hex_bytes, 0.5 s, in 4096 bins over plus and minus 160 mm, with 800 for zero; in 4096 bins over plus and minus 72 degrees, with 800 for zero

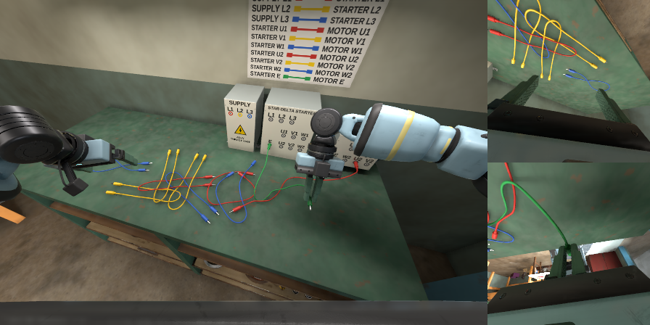R 191 405 254, -10 86 -50, 98 0 -19, 10. L -380 339 319, -10 86 49, -98 0 -21, 110. Base. Head 0 46. Camera 1347, 0 72 70, 100 0 0

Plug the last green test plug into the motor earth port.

97C924758A177FDB92FF0800800800800800800000800800800800800
